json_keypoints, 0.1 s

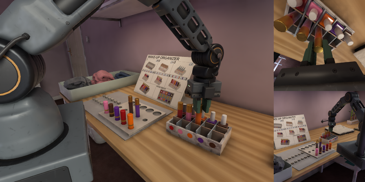R 574 -9 121, 0 0 -100, 93 -37 0, 20. Base. Camera 196 -352 358, 34 88 -33, 93 -38 -5
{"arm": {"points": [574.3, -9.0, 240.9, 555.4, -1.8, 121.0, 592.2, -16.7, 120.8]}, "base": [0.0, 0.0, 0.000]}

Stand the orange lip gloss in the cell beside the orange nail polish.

{"arm": {"points": [573.2, -9.3, 230.8, 563.6, -5.8, 110.9, 582.1, -13.2, 110.8]}}
